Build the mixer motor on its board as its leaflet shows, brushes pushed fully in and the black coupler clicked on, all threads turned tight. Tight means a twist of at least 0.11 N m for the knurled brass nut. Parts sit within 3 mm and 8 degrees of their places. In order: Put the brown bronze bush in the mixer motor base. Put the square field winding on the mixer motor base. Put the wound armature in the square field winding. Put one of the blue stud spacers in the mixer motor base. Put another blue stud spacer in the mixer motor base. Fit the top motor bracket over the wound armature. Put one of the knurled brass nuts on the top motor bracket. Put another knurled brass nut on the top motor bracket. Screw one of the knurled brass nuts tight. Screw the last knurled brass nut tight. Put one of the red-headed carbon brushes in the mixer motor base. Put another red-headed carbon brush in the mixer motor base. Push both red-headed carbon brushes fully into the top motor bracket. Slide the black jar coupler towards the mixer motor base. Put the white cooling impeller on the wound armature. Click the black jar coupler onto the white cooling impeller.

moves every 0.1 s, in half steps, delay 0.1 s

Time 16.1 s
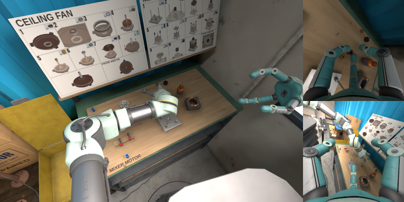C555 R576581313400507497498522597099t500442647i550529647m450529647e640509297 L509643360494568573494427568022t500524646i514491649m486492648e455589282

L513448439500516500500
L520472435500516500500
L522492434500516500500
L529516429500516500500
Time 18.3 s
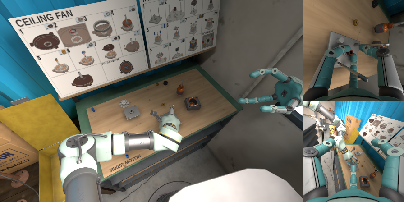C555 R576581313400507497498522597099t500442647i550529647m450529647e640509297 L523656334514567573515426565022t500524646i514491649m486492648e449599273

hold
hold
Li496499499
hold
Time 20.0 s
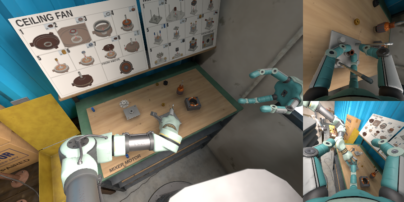C555 R576581313400507497498522597099t500442647i550529647m450529647e640509297 L523657334514567573515426565021t500524646i515494649m487494648e449600273

L498500501
L496500501
L496500500
L497500497
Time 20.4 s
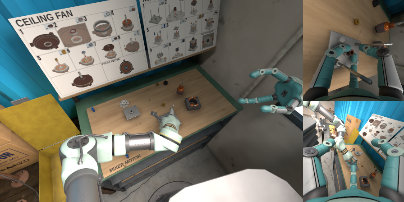C555 R576581313400507497498522598099t500442647i550529647m450529647e640509297 L523657334514567573515426565021t500524646i515493648m487493648e449600273

hold
hold
hold
Li498499500m502500500
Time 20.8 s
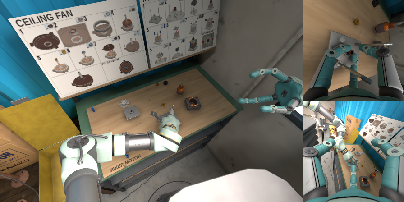C555 R576581313400507497498522597099t500442647i550529647m450529647e640509297 L523657334514567573515425565021t500524646i515493649m487493648e449600273

Li500501500m501500500
Lt500502500i501499500m499499500
Lt500503500i503498500m498498500
Lt500503500i503497500m497498500
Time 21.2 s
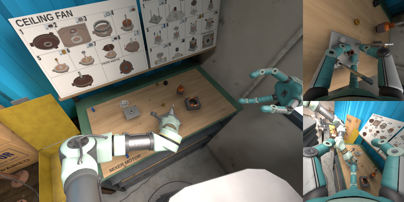C555 R576581313400507497498522597099t500442647i550529647m450529647e640509297 L522658334514567573515426565023t500525646i516493649m485493648e449600273

Lt500499500
Lt500497500i502498500m498498500
Lt500495500i501499500
L499496498
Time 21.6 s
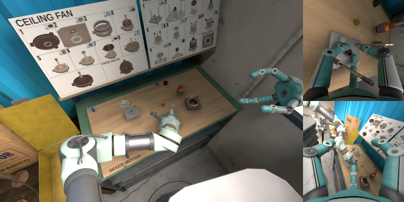C555 R576581313400507497498522597099t500442647i550529647m450529647e640509297 L522658334514567573515426565027t500525646i519491649m483492648e449600273

hold
L499492498
L499484498
L499476498
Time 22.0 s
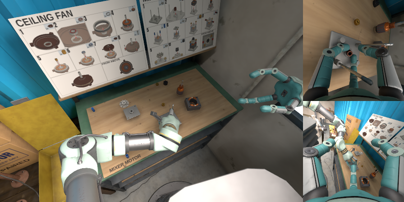C555 R576581313400507497498522597099t500442647i550529647m450529647e640509297 L522657334514567573515426565026t500522646i519491649m483491648e449600273

L499472498
L499476496i504497499m496498499
Lt500501500i502497499m497498499
Li501498499
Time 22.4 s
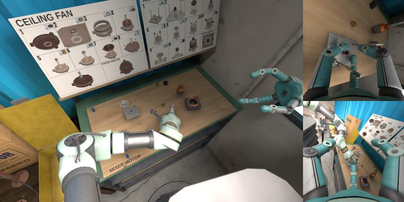C555 R576581313400507497498522597099t500442647i550529647m450529647e640509297 L522653334514567573515426565028t500522646i520490648m481490648e448598274

L499496498
Li499500499
R499498498t500501500i500499500m500499500 L499492498t500504500i503498499m497498499
R499500503505500496500 L498476490t500507500i506496499m494496499
R502506510510502492500e506502498 L497452480498498501500
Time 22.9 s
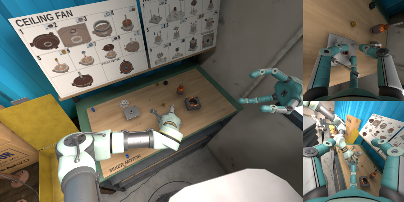C555 R576581313400507497498522598099t500443646i550529647m450529647e640509297 L522652334514567573515426565034t500525646i521488647m479488647e448597274

R506514521518504487500e514500492 L493432464496496500500
R509520531525506482500i499500500m501500500e521502488 L492422450496494500500
R510526537530508478500e523502487 L491418443494494500500
R509528541533508475500e529506485 L491418443493494498500
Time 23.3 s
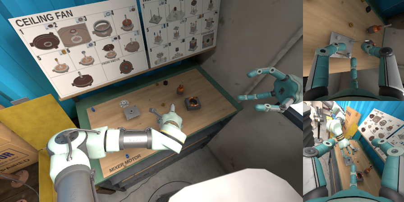C555 R578585318401516501502510600098t500443646i550528647m450528647e643509295 L521640327512568572513427567044t500530646i526485646m474485646e446593274

R512528543535506474500e532508483 L496420455493494498500
R512530543534506472500e534514483 L506426466494494500500
R512530543534506472500e535518485 L520434484494494500500
R512530543532504473500e536522487 L532440501494494500500
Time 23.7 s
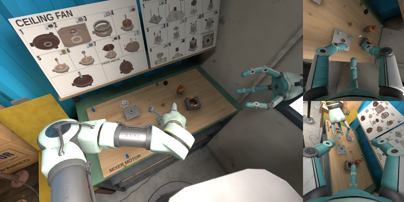C555 R580592327406531510506487599098t500443646i549528647m451528647e649510291 L521626320510571569510430571044t500530646i526485646m474485646e445584277

R512528543532502473500e536526488 L546448519493492498500
R512530543534504470500e527522492 L558458536493492498500
R512530543534504470500 L570466555494492500500
R509530541534502470500 L579472566494494500500
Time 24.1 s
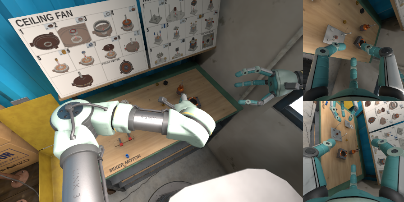C555 R583598336413545521504465593098t500443646i549528647m451528647e656515288 L530617324507575566506433574044t500530646i526485646m474485646e455575286

R509530541532500471500 L583474573494494500500
R509530541531500469500 L583478573493494498500
R511530541531502469500 L578486569496494500500
R509530541531500469500 L568498560496494500500
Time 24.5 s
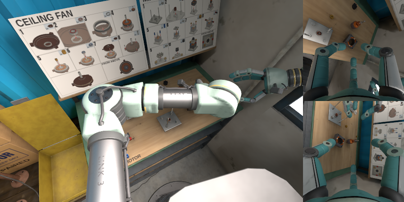C555 R585605345423555531495446584098t500443646i549528647m451528647e657517290 L546613338504578563503437578044t500530646i526485646m474485646e472569293

R509530541531500469500 L555510550496494500500
R507530542530498467500 L545522539495494498500
R509532540528500468500 L531536527495494498500
R508532538528498468500 L522546517496494500500
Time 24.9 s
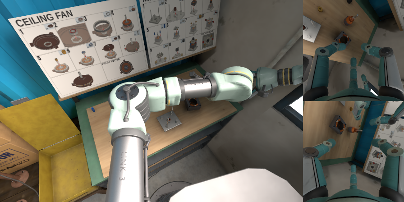C555 R588611354435563543482433572098t500443646i549528647m451528647e662526290 L557616348501580560500440580044t500530646i526485646m474485646e486570296

R507532536528498466500 L510558509496492500500
R501528532530498465500e505566518 L503566501496492500500
R497524525527500469500e491544523 L497570497496492500500
R491520516524500472500e482530526 L497570497494494500500
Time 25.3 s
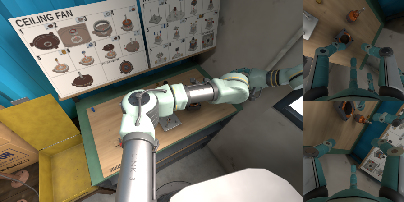C555 R589618361448567554466427559098t500443646i549528647m451528647e667541291 L559628350498582557495443582044t500530646i526485646m474485646e492577295

R490514508517498478500e478516526 L499568496494494500500
R493508503511498485500e480504520 L499564498496494500500
R496502501e486500514 L499556498498494501500
Re492500507 L500546496498496501500
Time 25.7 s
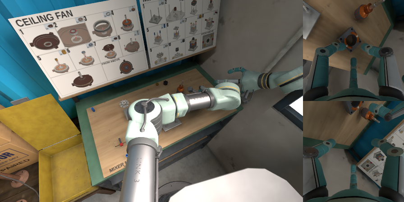C555 R588621364457567560456426551098t500443646i549528647m451528647e664545295 L559641350496584554492446584044t500530646i526485646m474485646e495584293

L500528496498498501500
L499518496498498501500
hold
hold
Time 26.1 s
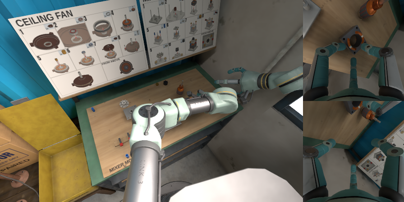C555 R588621364457567560456426551098t500443646i549528647m451528647e664545295 L559647350494585553491447584044t500530646i526485646m474485646e497588292

hold
L497504497
L497512497
L497526497
L497534497
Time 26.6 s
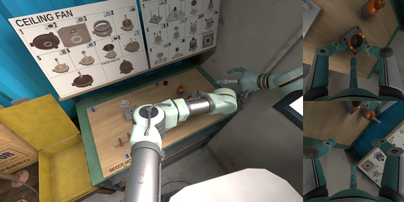C555 R588621364457567560456426551098t500443646i549528647m451528647e664545295 L559649350494585552491447584044t500530646i526485646m474485646e497589292

L497542497
L496544495
L501536491
L503524486
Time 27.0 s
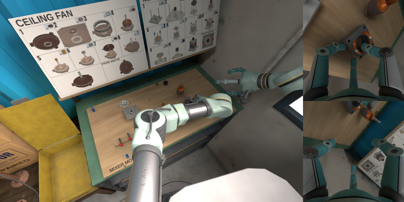C555 R588621364457567560456426551098t500443646i549528647m451528647e664545295 L558657350494585552491447585044t500530646i526485646m474485646e498594290

L511510472
L514502465
L516498464
L512498474
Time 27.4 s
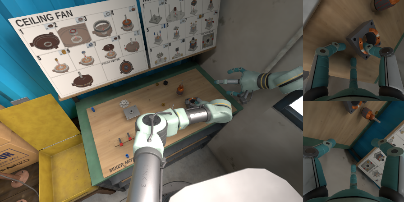C555 R588621364457567560456426551098t500443646i549528647m451528647e664545295 L560660346494585553491447584046t500532647i526485646m474485646e499596289

L505498485
Lt500497499
hold
hold
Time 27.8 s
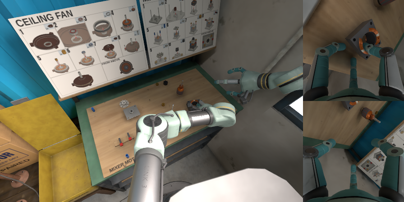C555 R588621364457567560456426551098t500443646i549528647m451528647e664545295 L561660343494585553491447584046t500532647i526485646m474485646e500597288

Lt500497500
L499492496t500498500i501500500m499500500
L499486496
L499470496
L499452496501498497500
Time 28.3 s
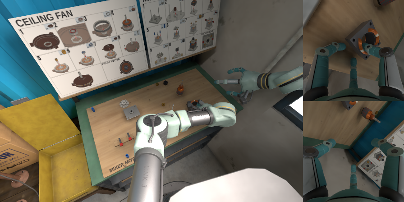C555 R588621364457567560456426551098t500443646i549528647m451528647e664545295 L561660343494585552491447585045t500530647i527485646m473485646e499597288

L497432497503494497500
L494418496506488493500t500501500
L480416493507482491500
L457422488510478488500
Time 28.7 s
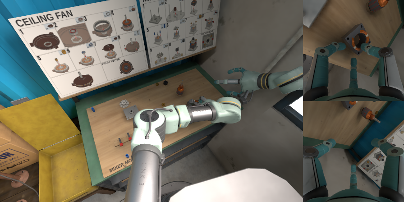C555 R588621364457567560456426551098t500443646i549528647m451528647e664545295 L561649343494584554487446583045t500529647i527485646m473485646e497592291

L429436482510478488500t500501500
L403452475510478488500
L386462470510476488500e391500484
L380466466511476485500e386500475
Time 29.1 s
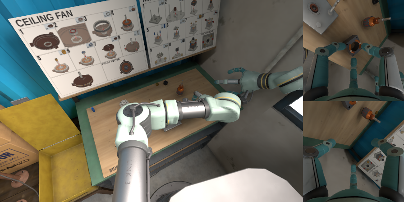C555 R588621364457567560456426551098t500443646i549528647m451528647e664545295 L550637340493581558471443577046t500531647i527485646m473485646e485587292

L380466466511476485500e385498469
L381464468511478485500
L381466468510478486500
L381466468511478485500
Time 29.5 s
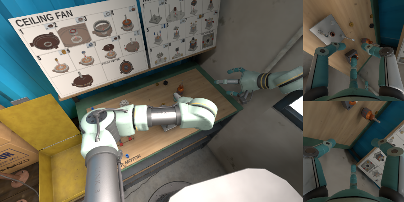C555 R588621364457567560456426551098t500443646i549528647m451528647e664545295 L527630335492577563454441567046t500531647i527485646m473485646e463587286

L381466468511478485500
L381468468511478485500
L381468468511478485500
L381466468511480483500
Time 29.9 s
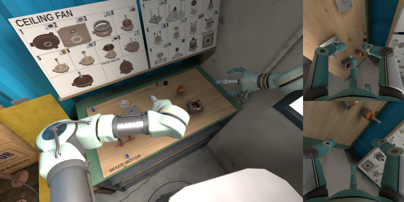C555 R588621364457567560456426551098t500443646i549528647m451528647e664545295 L505624329491573567440442555046t500531647i527485646m473485646e442584275

L384468469511480483500
L390474475511480483500
L413488484511482485500
L446506499510484488500
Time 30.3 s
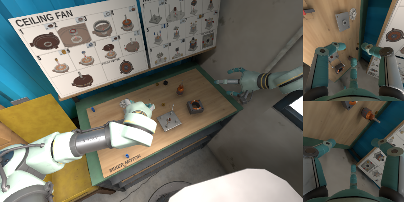C555 R588621364457567560456426551098t500443646i549528647m451528647e664545295 L483619324490570571427446542046t500531647i527485646m473485646e424582258

L478516509507490491500
hold
hold
L501498497
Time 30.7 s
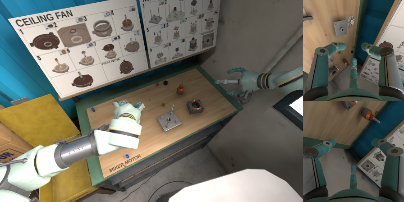C555 R588621364457567560456426551098t500443646i549528647m451528647e664545295 L476621325489567574421449534046t500531647i527485646m473485646e420584251

hold
hold
hold
B499503500
B497515500
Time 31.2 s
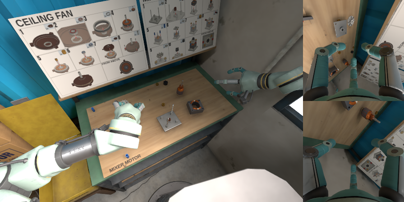C555 R588621364457567560456426551098t500443646i549528647m451528647e664545295 L476621325489567574421449534046t500531647i527485646m473485646e420584251

B494530500
B491542500
L484500491501498497500 B490544500
B492538500
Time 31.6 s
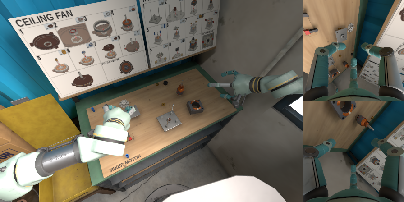C555 R576621358457567560456426551098t500443646i549528647m451528647e654544291 L464621319489567573421449534046t500531647i527485646m473485646e409584245

B495522500
hold
hold
hold
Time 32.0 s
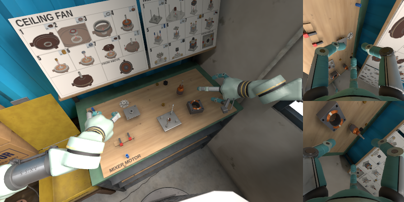C555 R567620354457567561456426551098t500443646i549528647m451528647e644545285 L455621315489567574420450533046t500531647i527485646m473485646e400584242

hold
hold
hold
hold
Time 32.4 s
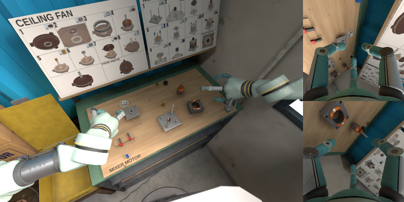C555 R569621354457567560456426551098t500443646i549528647m451528647e645545286 L457621316488567573420450533046t500531647i527485646m473485646e401584241

hold
hold
hold
hold
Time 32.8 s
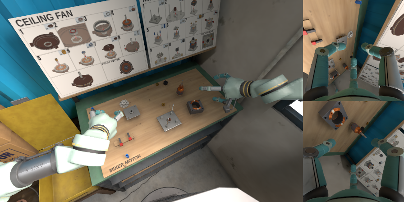C555 R569621354457567560456426551098t500443646i549528647m451528647e645545286 L457621316488567573420450533046t500531647i527485646m473485646e401584241

hold
R499494496
R502492499502500499500
R510490503504498499500
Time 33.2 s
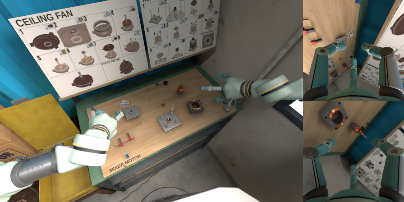C555 R569621354457567560456426551098t500443646i549528647m451528647e645545286 L457621316488567573420450533046t500531647i527485646m473485646e401584241

R515484505507498497500
R520478507510496498500
R524474508512496498500e513492484
R529470508516494496500e514488482
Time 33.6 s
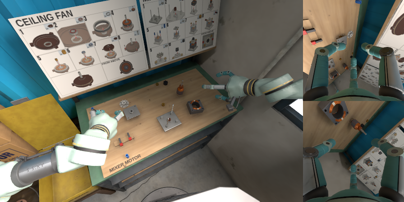C555 R572618356457565563454424546098t500443646i549528647m451528647e647544284 L457621316488567573420450533046t500531647i527485646m473485646e401584241

R534466511517494494500
R536462510519492493500
R540460510521492492500
R543460507522492491500e526496467
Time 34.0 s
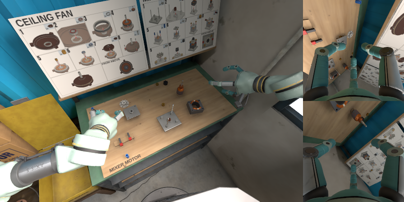C555 R578612358456559568449422536098t500443646i549528647m451528647e650542279 L457621316488567573420450533046t500531647i527485646m473485646e401584241

R546458504524490491500e525496465
R548456501524488491500e527498460
R549458499526488490500e531506456
R545460496528488489500
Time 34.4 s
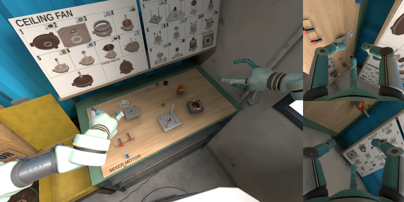C555 R587604359455551573443421520098t500443646i549528647m451528647e656542271 L457621316488567573420450533046t500531647i527485646m473485646e401584241

R544464492527486487500
R543470488527484487500
R540476487527484486500
R539486483527482486500
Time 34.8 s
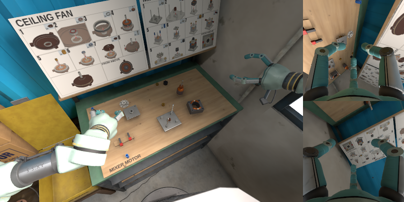C555 R596599358451541577435424500098t500443646i549528647m451528647e662545262 L457621316488567573420450533046t500531647i527485646m473485646e401584241

R534494483524482484500
R526502479524480484500
R517508478524478484500
R505516474526474484500
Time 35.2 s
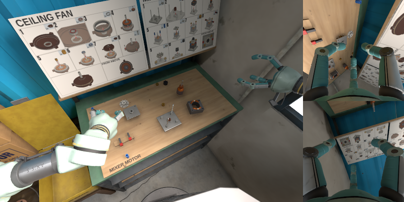C555 R601598356445534577429432480098t500443646i549528647m451528647e666552254 L457621316488567573420450533046t500531647i527485646m473485646e401584241

R494522472526472484500
R480528471526470484500
R466530472526468484500
R450532474528464483500
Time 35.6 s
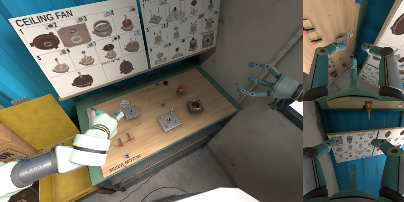C555 R599604352435528571429446456098t500443646i549528647m451528647e668564250 L457621316488567573420450533046t500531647i527485646m473485646e401584241

R434534474529460485500
R423536471530458484500e478570526
R410534472532454483500e471564537
R401530471534452483500e465558548
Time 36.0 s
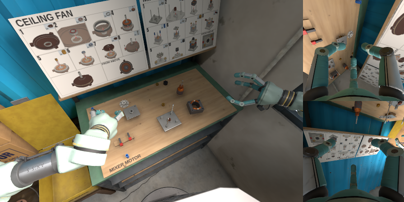C555 R586610347421523557439464430098t500443646i549528647m451528647e665578252 L457621316488567573420450533046t500531647i527485646m473485646e401584241

R392526470536450482500e457554557
R389524467536448482500e453546563
R387522466537446479500e447538569
R386520464539444479500e442530573
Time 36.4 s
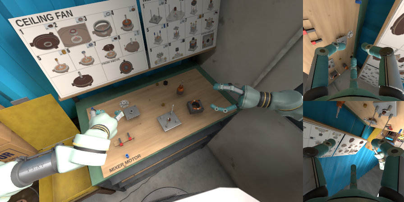C555 R565616341409523534463489408098t500443646i549528647m451528647e658588261 L457621316488567573420450533046t500531647i527485646m473485646e401584242

R390516463543444477500e438518579
R395514461543442479500e436506580
R402512462543442477500e434496581
R411510463544442475500e431486582
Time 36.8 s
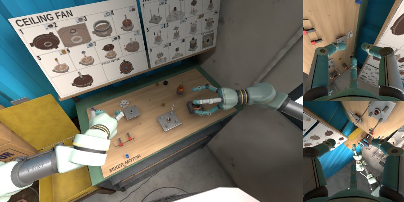C555 R545620334405531506500519402098t500443646i549528647m451528647e648592275 L457621316488567573420450533046t500531647i527485646m473485646e401584241

R423510467544442475500e431476578
R436510471543442473500e430466576
R448508475543444473500e431456571
R459506481542446471500e433448566
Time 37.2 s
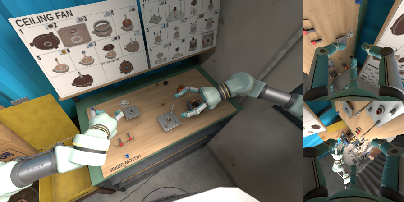C555 R531623328414548482540542418098t500443646i549528647m451528647e635588289 L457621316488567573420450533046t500531647i527485646m473485646e401584241

R470504490542448469500e433444560
R481502496541450467500e436442552
R491500504539452468500e435436548
R500496511537456469500e442434539
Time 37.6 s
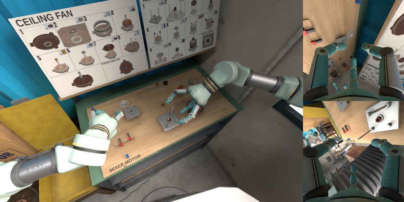C555 R526625326434570472572548450098t500443646i549528647m451528647e624578300 L457621316488567573420450533046t500531647i527485646m473485646e401584241

R506492517535460468500e443434535
R512486521533462468500e445430529
R518484525530466467500
R521478528529470470500
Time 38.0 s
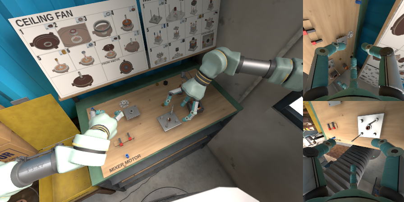C555 R528625330458587476590539482098t500443646i549528647m451528647e614565307 L457621316488567573420450533046t500531647i527485646m473485646e401584241

R524474529527472470500
R524472529524476472500
R524470529522480473500
R523470528519482476500
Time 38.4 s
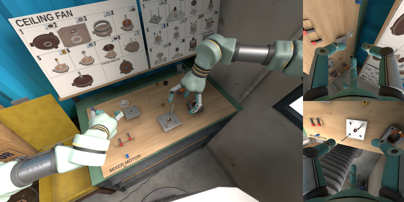C555 R533621336479597486598522504098t500443646i549528647m451528647e607553309 L457621316488567574420450533046t500531647i527485646m473485646e401584241

R522470524517484478500
R521472522514488482500
R518476519513490484500
R514480514510492488500
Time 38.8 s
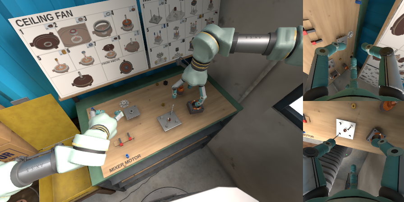C555 R537616341493600495599507515098t500443646i549528647m451528647e603545309 L457621316488567573420450533046t500531647i527485646m473485646e401584241

R512482510507494489500
R508486505505496492500
hold
hold
